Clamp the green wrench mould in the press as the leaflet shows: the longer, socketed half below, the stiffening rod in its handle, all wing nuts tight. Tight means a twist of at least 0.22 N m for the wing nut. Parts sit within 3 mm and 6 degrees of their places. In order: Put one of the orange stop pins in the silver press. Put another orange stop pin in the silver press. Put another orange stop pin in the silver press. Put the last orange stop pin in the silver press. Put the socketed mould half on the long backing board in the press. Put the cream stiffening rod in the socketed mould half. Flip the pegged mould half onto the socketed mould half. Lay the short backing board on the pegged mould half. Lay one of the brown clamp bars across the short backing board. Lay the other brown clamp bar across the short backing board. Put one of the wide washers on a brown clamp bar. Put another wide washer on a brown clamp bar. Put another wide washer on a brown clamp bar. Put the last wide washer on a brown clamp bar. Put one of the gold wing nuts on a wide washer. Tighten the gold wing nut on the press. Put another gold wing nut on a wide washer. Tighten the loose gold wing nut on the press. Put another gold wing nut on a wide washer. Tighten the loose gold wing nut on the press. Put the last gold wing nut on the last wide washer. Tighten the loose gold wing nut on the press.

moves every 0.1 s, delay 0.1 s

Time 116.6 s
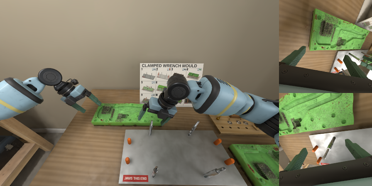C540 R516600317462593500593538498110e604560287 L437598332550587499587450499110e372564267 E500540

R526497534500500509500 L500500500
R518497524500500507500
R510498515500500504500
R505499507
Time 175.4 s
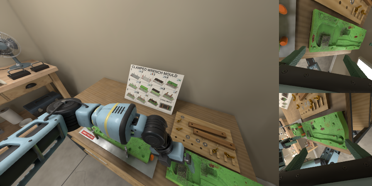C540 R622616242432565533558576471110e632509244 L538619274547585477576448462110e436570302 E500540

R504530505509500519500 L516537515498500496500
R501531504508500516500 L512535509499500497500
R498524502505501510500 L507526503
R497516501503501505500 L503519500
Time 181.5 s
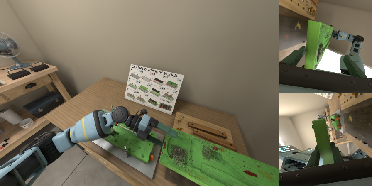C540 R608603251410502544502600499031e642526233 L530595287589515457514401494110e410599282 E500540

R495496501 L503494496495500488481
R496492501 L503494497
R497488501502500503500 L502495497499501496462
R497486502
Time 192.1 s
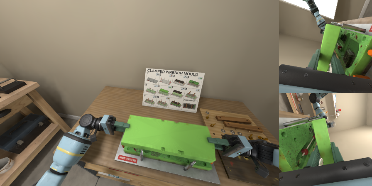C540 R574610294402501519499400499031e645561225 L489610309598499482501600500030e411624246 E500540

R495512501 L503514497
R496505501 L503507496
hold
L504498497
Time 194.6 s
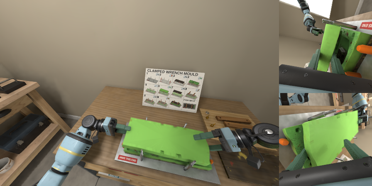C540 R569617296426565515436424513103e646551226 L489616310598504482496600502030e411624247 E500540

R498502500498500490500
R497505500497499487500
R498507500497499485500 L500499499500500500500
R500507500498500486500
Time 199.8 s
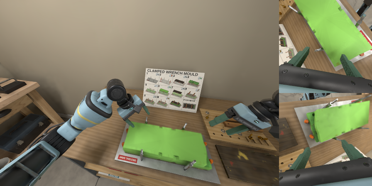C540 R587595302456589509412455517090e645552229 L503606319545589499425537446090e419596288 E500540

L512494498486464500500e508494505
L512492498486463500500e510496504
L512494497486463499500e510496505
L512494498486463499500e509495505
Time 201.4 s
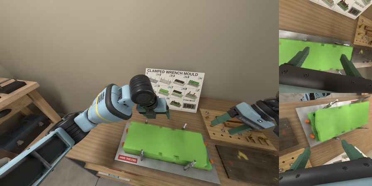C540 R588595302456589509412455517090e646550228 L524595315538590519592465481090e436586296 E500540

L511494498489464493500e510489505
L511492498490465493500e510487505
L510494498490468493500e508486505
L508495498492475494500e507490503
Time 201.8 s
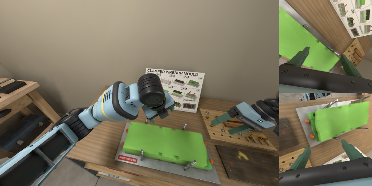C540 R588594302456589509412455517090e646550228 L528592314535590525583458536090e441581298 E500540

L504498499495484497500
L502499500498493499500
hold
L500500500500500500500
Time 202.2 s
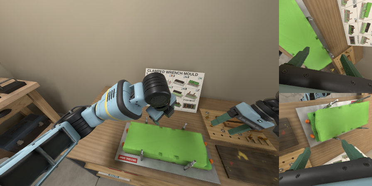C540 R588595302456589509412455517090e646550228 L530591314534591526572458555090e444579298 E500540

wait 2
R499499500500500501500
R496498502500500502500
R492497504501501505500
R488494506502501508500
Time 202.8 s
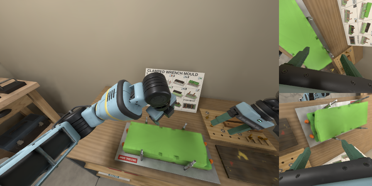C540 R587594303454588509414453517090e646551228 L530591314534591526572458555090e444579298 E500540

R484491507502501510500
R480488509503502513500
R478485512504503515500
R476482514504504517500
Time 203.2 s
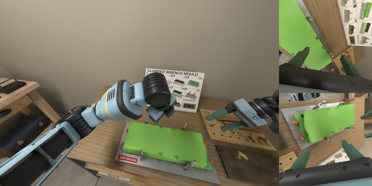C540 R580590306442580513422440517090e645553229 L530591314533591526572458555090e444579298 E500540

R475477516504504519500e499507505
R475472519504505522500e499506506
R476468521504507524500
R478465523503509525500
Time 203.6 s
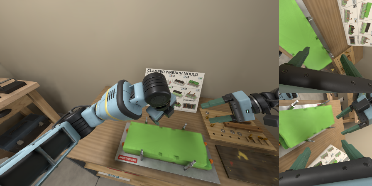C540 R570580313422559522443419517090e645556231 L530591314533591526572458555090e444579298 E500540

R482459527503510526500e497511509
R487458529502512527500e497509509
R493457532501513528500e497510509
R500459535499515529500e496512510
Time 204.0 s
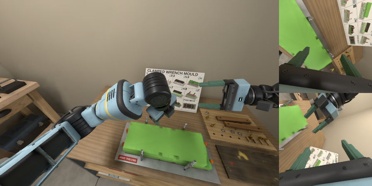C540 R562563324410524537481403518090e644561235 L530591314534591526572458555090e444579298 E500540

R507459538497516529500e495512511
R513464539494517529500e495512512
R518472541492518528500e494512513
R522481543489519527500e493512514
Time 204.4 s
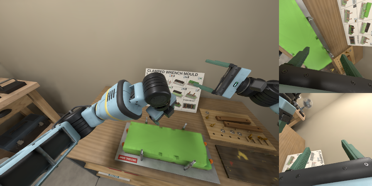C540 R565545340419488557529407522090e642566240 L530591314533591526572458555090e444579298 E500540

R525488543486519526500e493510515
R524502542482518524500
R522513540479517522500
R519522536476516521500e490509517
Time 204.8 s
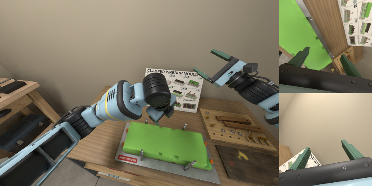C540 R575540358445476580568431526090e639570247 L530591314533591526572458555090e444579298 E500540

R513532531473513518500e490508517
R506540526471511516500e489507518
R498547518469508514500e489506518
R494547510468506512500e489505517
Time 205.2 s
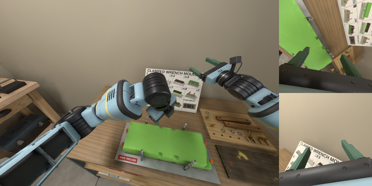C540 R581554373467499595589466530090e634574255 L530591314533591526572458555090e444579298 E500540

R493547503468505510500e490503516
R496543496469505508500e492501514
R500539491470505508500e493500511
R504533487471505507500e494500509
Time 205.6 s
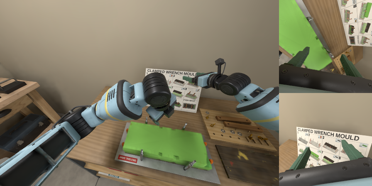C540 R579574375472538588595497531090e630575261 L530591314533591526572458555090e444579298 E500540

R507526483472505506500e495498508
R508525479473505506500e496499506
R509518478475505506500e497499505
R508515476476504505500e497499505
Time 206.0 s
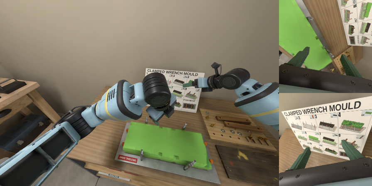C540 R581587367472568567596519521090e628576265 L530591314534591526572458555090e444579298 E500540

R506512475477503505500e497499505
R504507474479502504500e498498505
R502506475480501504500e497499505
R502503476482500504500e497499504
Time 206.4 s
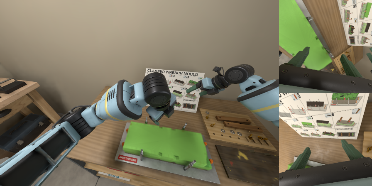C540 R583593355467586539594533506090e627575267 L530591314533591526572458555090e444579298 E500540

R502500477484499503500e498498503
R502500478486498502500e498499503
R501498481487498502500e498499503
R501497483489499502500e498499503
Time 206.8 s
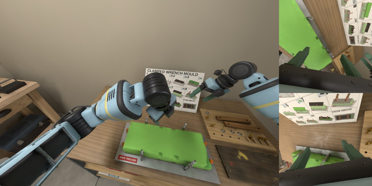C540 R584593346463591520593538500090e626575268 L530591314534591526572458555090e444579298 E500540

R501498486491499502500
R501498488492498501500
R501498491494498501500
R501499494496499501500
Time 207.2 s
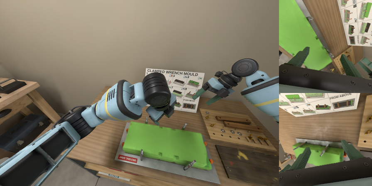C540 R584592339460592506592540497090e625574269 L530591314534591526572458555090e444579298 E500540

R501499497
hold
hold
hold
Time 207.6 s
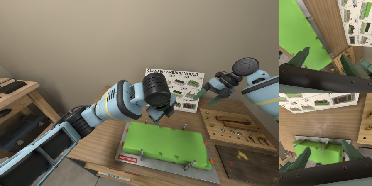C540 R585591338459591502591541496090e626574269 L530591314534591526572458555090e444579298 E500540

B500498497
B502494486
B503489472
B505484458
B506479446
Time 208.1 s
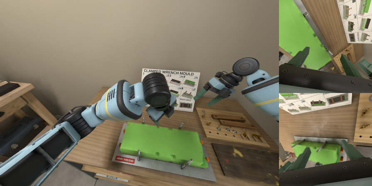C540 R585591338460591502591540496090e626574269 L530591314534591526572458555090e444579298 E500540

B507475436
B507473430
R501500499 B507473429
B507473430
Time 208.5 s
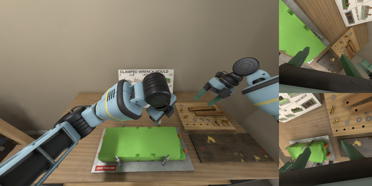C540 R585592338459591502591541496090e626574269 L530591314534591526572458555090e444579298 E500540

B507474434
B506477441
B505481452
B504486464
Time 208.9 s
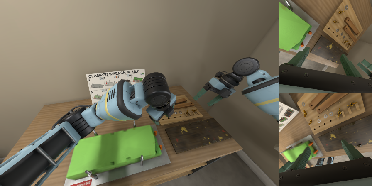C540 R585592337459591502591541496090e625574269 L530591314533591526572458555090e443579298 E500540

B503492477
R498500500
hold
hold
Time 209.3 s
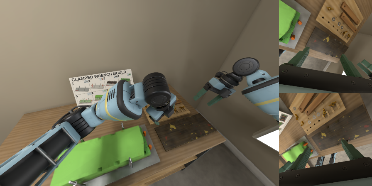C540 R584592338459591502591541496090e625574269 L530591314533591526572458555090e443579298 E500540

hold
hold
hold
Le493487505
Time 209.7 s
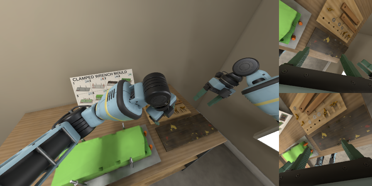C540 R585592337459591502591541496090e626574269 L530591314533591526572458555090e444579298 E500540

L500499500e487474510
Le487470510
Le488470508
Le489469507
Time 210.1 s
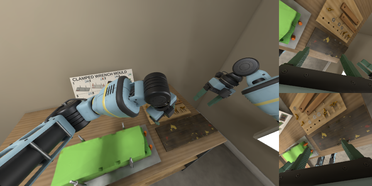C540 R585592337459591502591541496090e626574269 L530591314533591526572458555090e440570302 E500540

L500499500e490468505
Le493472503
hold
hold
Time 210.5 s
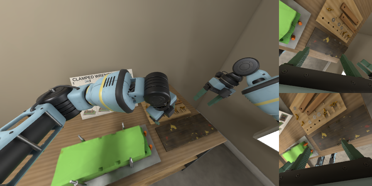C540 R585591338459591502591541496090e626574269 L530591314533591526572458555090e436557304 E500540

hold
hold
R503503502 L501503501
R507509505e502497499 L501508502
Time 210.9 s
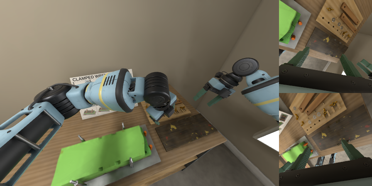C540 R585592338459591502591541496090e626574269 L530591314533591526572458555090e436556304 E500540

R514518511e503495499 L502515504
R521524516500499500500 L502521506499500501500
R526531520 L503528508499499501500e503511499
R529535523 L504533509499499501500e504513498
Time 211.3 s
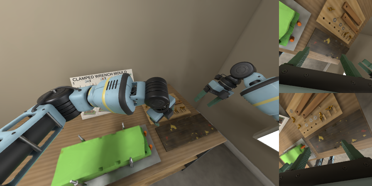C540 R591599342459591502591541496090e626573269 L531597316533591525573459555090e436560304 E500540

R532538524 L504537510499499501500e505517497
R532537524500499499500 L503536510499499501500e506517497
R528533522 L502531509499499502500
R523527519 L502524507
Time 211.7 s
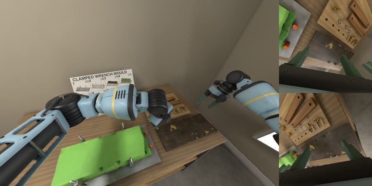C540 R604615352459591501591541497090e620574275 L532613320530592524572461557090e438566303 E500540

R516518513501500499500 L502515504
R510511507 L501509502
R505504504 L500504501
hold
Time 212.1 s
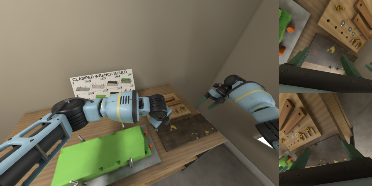C540 R611624358459591501591541498090e612572283 L533620322529593524572462558090e440570301 E500540

hold
hold
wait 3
R499500500
hold
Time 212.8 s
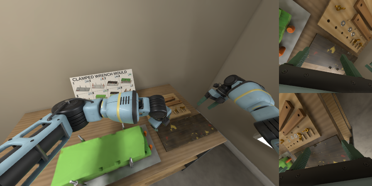C540 R612624358459591501591541498090e612571284 L533621322529593524572462558090e440570301 E500540

hold
hold
R500502499 L500505503
R499506498 L499513506
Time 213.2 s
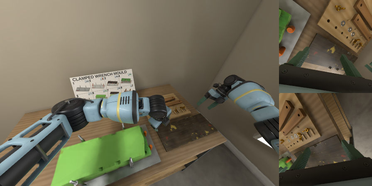C540 R611624358459591501591541498090e612572284 L533621322529593524572462558090e440570302 E500540

R498512497 L499524511499501500500
R498516496 L498532515
R498519496500501500500 L499533512e504512496
R498520497 L500530508
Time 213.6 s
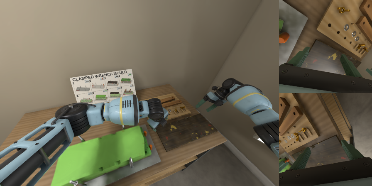C540 R611630357459591501591541498090e612574282 L533632327529593522573463558090e440575300 E500540

R498519497 L501524504
R497517498 L501519501
R498512499 L501513500
R499508499 L500510500
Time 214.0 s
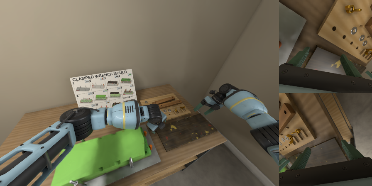C540 R610637356459591501591541497090e611578281 L533642329530593523573463557090e442580298 E500540

R500504500 L500508500
L500508500500500500500
L500508500
R500500501 L500508500
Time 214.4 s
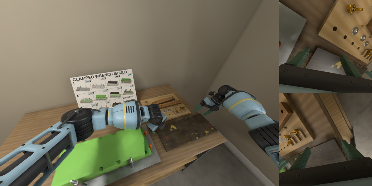C540 R610639356459591501591541497090e611579282 L533642329529593522573464558089e443580298 E500540

L500507500
R498502500 L501503500
R495504499 L503498501
R493502499 L506497502
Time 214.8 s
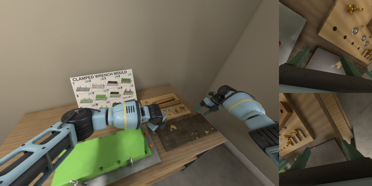C540 R609640355460591501591540497090e611579281 L533642329528593522573464558090e443580298 E500540

R492500498 L509497503
R492500497 L509498503
R491500497 L509499502
hold
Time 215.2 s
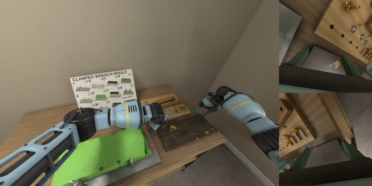C540 R607640355461592502592539497092e612581279 L535642330528594522574465558092e446580298 E500540

hold
hold
R491494499 L508492501
R491487499 L508484501e500492503
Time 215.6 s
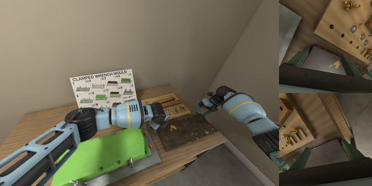C540 R607640354462593502593538497092e613582278 L535642330526594521575466557092e447580298 E500540

R492478498 L508474500e499487505
R491473497 L508469499e498486505
R492469495 L509466497
R492468494 L509464496
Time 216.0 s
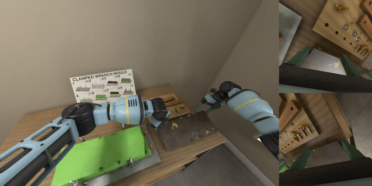C540 R607630354463593502593537498093e616579276 L536631329526594522575466557092e446574300 E500540

R492470493e509491496 L509467495
R490474494e508491496 L508470496
R489478495 L506475497
R487481496 L504478498
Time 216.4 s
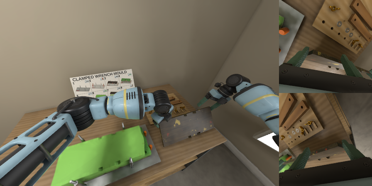C540 R607616351463593502593537498093e622574273 L536618327526594521575466557092e445568302 E500540

R485484497 L502481499
R484485498 L501481500
R480481499 L498478501
R476477499 L493474502e486488503
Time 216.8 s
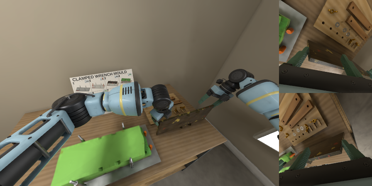C540 R605610350463593502593537498093e622573273 L534612326526594521575466557093e443565302 E500540

R472474499 L489471501e482485503
R470472499 L487468501
R468469499 L485466501
R467470499 L484467501
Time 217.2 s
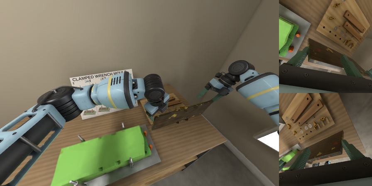C540 R597599350463593502593537498093e622570275 L525600326526594521575466557093e436559304 E500540

R472476499 L489474501
R478484499e497494505 L495482501
R485492499e499496502 L502489501
hold
